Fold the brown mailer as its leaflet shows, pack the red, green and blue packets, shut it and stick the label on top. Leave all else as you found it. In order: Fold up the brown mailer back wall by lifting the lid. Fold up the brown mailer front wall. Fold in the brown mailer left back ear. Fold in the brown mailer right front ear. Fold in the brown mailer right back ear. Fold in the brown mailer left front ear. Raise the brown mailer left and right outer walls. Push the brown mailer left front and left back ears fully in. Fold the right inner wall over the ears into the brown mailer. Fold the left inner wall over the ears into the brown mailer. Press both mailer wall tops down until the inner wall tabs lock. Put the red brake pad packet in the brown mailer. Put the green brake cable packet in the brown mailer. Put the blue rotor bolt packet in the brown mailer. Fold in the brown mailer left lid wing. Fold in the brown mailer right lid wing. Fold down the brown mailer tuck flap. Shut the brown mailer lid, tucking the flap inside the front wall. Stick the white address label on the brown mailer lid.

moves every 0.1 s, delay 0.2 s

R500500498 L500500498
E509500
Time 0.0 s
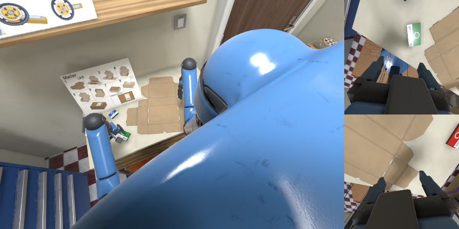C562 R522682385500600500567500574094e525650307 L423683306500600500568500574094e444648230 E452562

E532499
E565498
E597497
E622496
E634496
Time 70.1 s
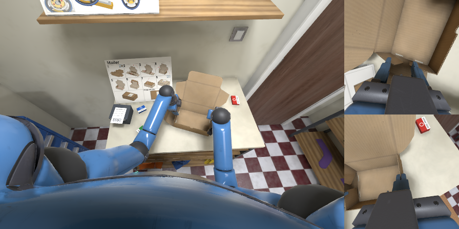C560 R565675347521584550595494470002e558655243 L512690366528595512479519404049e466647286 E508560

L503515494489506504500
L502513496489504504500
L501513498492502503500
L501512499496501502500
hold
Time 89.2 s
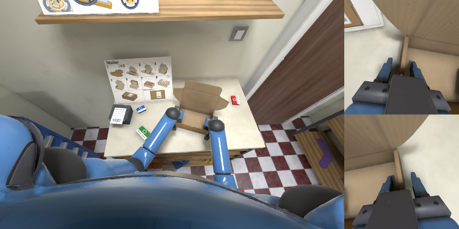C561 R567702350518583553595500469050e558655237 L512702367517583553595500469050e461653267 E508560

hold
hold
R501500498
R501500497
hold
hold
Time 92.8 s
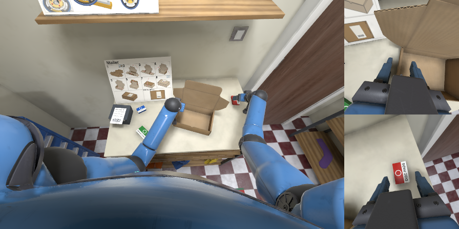C561 R621694391505583555600500491072e584635287 L512681367517583553595500469050e463652269 E508560

R500523499
R500527499501499500500
R500525499501499500500
R500516499
hold
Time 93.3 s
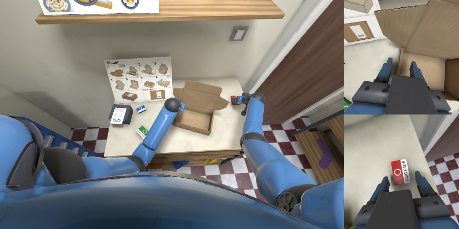C561 R620703392504583556600500493072e585632289 L512681367517583553595500469050e463652269 E508560

hold
R501500498500500500496
hold
hold
hold
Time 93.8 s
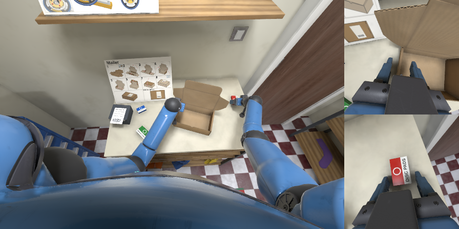C560 R620705392504583556600500493072e586632290 L512681367517583553595500469050e463652269 E508560

R500501499500500500496
hold
R501501499500500500496
hold
R501500499500500500496
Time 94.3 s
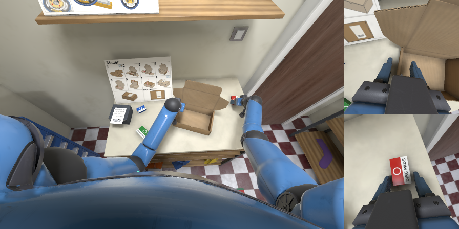C560 R620705392504583556600500493060e585632290 L512681367517583553595500469050e463652269 E508560

hold
R501501499500500501496
hold
R501500499500500500496
hold
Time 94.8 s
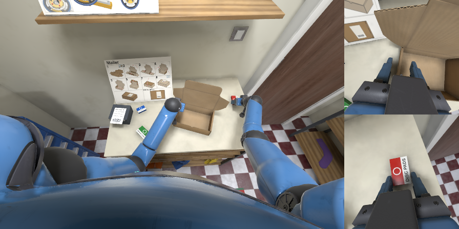C560 R620705392503583556600501493052e586631290 L512681367517583553595500469050e463652269 E508560

R501501499500500500496
hold
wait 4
R501500498
hold
R501500498
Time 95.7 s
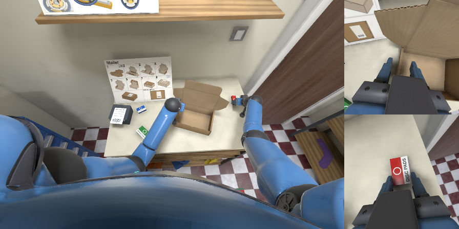C561 R620705392503583556600500493049e586631290 L512681367517583553595500469050e463652269 E508560

hold
hold
R498491495
R496482491
R495478489
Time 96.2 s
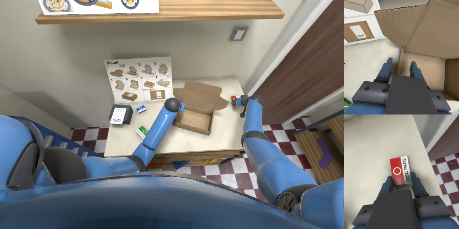C561 R620705391503583555600500493049e585633288 L512681367517583553595500469050e463652269 E508560

R495478488500501500500
R493481481
R492483475499501500500
R491483472
R490483471498501500500
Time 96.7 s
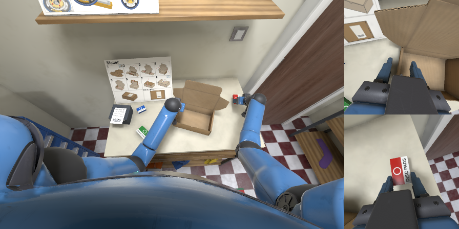C561 R616693383504583555600500492049e579642277 L512681367517583553595500469050e463652269 E508560

R489486469497501501500
R488488467497502501500
R488489466497502501500
R486490465496502501500
R475490456494503502500
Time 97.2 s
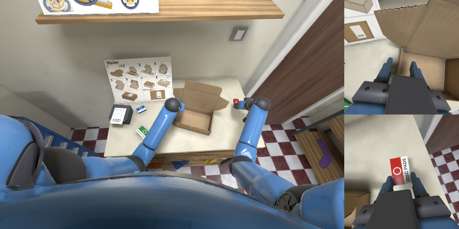C560 R610684367506586551599500489049e572649263 L512681367517583553595500469050e463652269 E508560

R461489449492505502500
R448492453490506502500
R439497463489506502500
R433501479489506503500
R430504493490506503500
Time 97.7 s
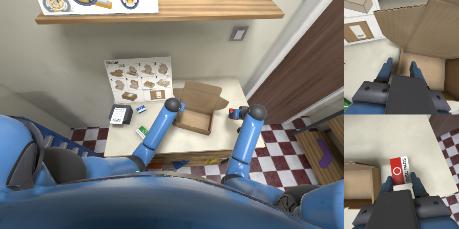C560 R589678343507592538598501480049e561654248 L512681367517583553595500469050e463652269 E508560

R428507504490505503500
R432507509491505503500
R457504507495503502500
hold
R499501499
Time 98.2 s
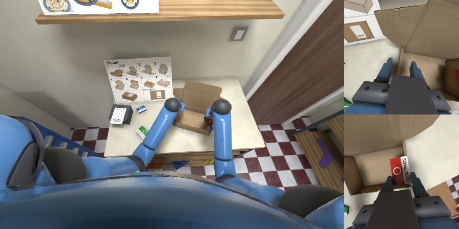C561 R552680342507598521595500470049e556653254 L512681367517583553595500469050e463652269 E508560

R501501499500500500500
hold
hold
hold
hold
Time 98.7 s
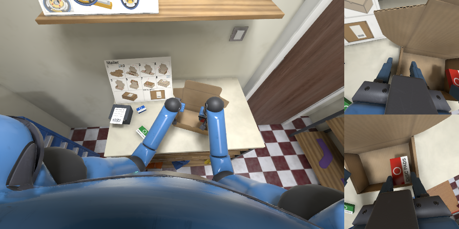C560 R551680343507598520595500469049e556653255 L512681367517583553595500469050e462652269 E508560

R501500499 L501500498
hold
hold
hold
hold
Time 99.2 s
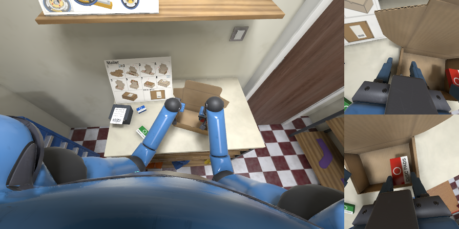C560 R551680343507598520595500470049e556653255 L512681367517583553595500469050e462652269 E508560

R502525501
R502547502500499501500
R502548501
R502539500
R502532499
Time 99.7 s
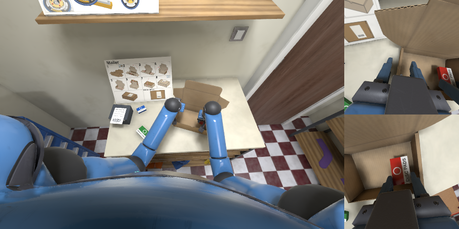C560 R551695344506598520596500470049e557653252 L512681367517583553595500469050e463652269 E508560

R501525498500500500510
R500516498500500500505
hold
hold
hold
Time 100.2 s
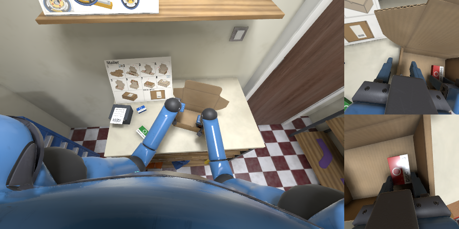C560 R551706344506598520595500470057e557654251 L512681367517583553595500469050e463652269 E508560

hold
hold
hold
hold
hold
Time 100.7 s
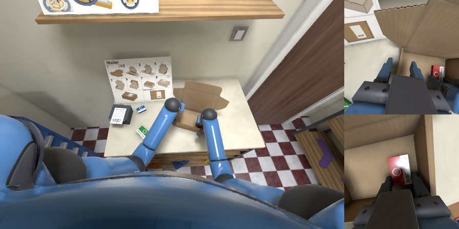C560 R551706344506598520595500470055e557654251 L512681367517583553595500469050e463652269 E508560

R502486499 L477500485498496499527
R502471499 L453500471496492499500
R501465498 L444502464493486498500
R501465496501499501500 L444505463489480497500
R505469495505496502500 L445510464485474497500
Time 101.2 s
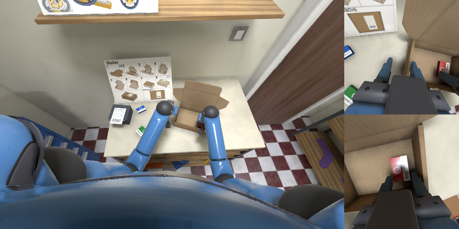C561 R552696344506598520596500470055e557653252 L495681357513586550598496481053e455654259 E508560

R509476493508493503500 L447515465483469496500
R512485489510491504500 L450519465480464496500
R514491485512490504500 L452521464478461495500
R516499481511491504500 L456523466477459495500
R516504481509493503500 L463522470479462495500
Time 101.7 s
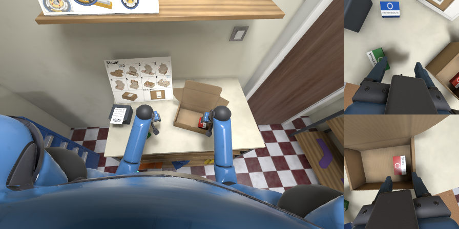C561 R556683339497593536598510484055e558655241 L466689339500598521590491543077e451655250 E508560

R510504488506496502500 L478514482487476497500
R504502496 L493505493495491500500
hold
hold
hold
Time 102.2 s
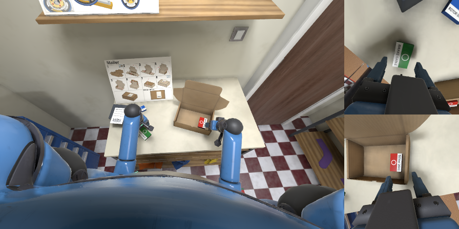C560 R560684334491590544599514492055e557655231 L456695331500600500568499574077e451655251 E508560

R501501498
R501501497
R502502497
L501500499
hold
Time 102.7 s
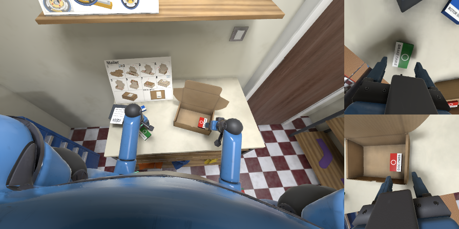C560 R560684334491590544599514492055e557655231 L456695331500600500568500574077e451655252 E508560

hold
L500512499500501500500
L500524499
L500528499499502500500
L500525500
L500516500
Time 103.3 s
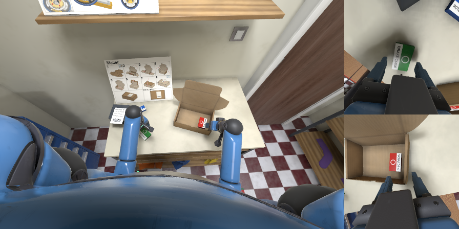C560 R560684334491590543599514492055e557655231 L456702331500600500569500573077e451655251 E508560

hold
hold
L501500499501500500493
L501500499
hold
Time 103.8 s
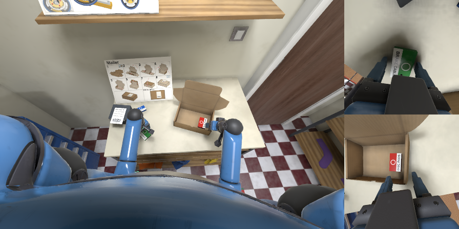C560 R560684334491590543599514492055e557655231 L455708331500600500570500572077e451655250 E508560

L501500499500500500493
hold
L501500499500500500493
hold
L501500499500500500493
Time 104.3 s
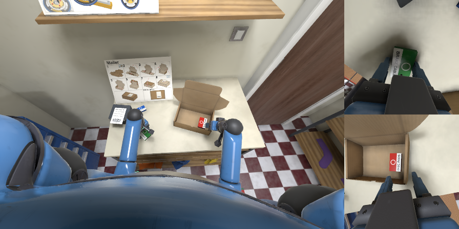C561 R560684334491590543599514492055e557655231 L455707331500600500570500572057e451655250 E508560

hold
hold
hold
L502501499500500500493
L502501499500500500504
hold
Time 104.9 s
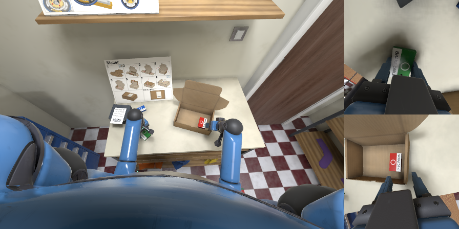C560 R560684334491590543599514492055e557655231 L455707331500600500569500572053e451655250 E508560

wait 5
L511484502500501500500
L524468506500502501500
L542465512500504501500
L557469516500507500500
L566474518501512499500
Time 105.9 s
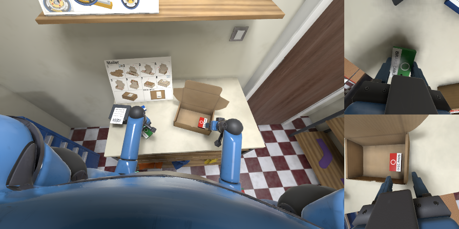C560 R560684334491590543599514492055e558655231 L463699333499600500571500570053e453655256 E508560

L569479519501517499500
L571483519500522499500
L572487519499527500500
L573492520499533500500
L573496521499539499500
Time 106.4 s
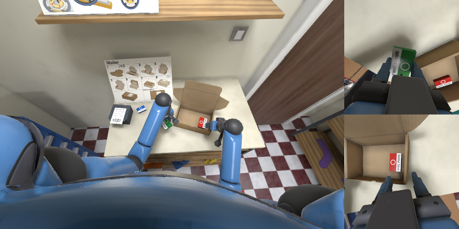C561 R560684334491590543599514492055e557655231 L499686344500600500589500545053e466650277 E508560

L573499520500544499500
L568500518501544499500
L542500511501528499500
L515500504500510499500
L502501500500502499500
